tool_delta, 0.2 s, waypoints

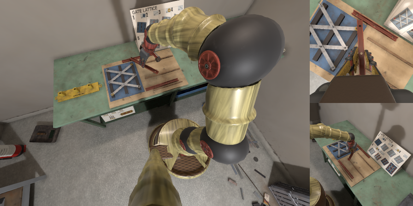R -83 594 540, -28 93 24, 60 -3 80, 22. Base. Camera 711, 0 93 36, 100 0 0

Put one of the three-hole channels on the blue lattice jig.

R508473502493502518494
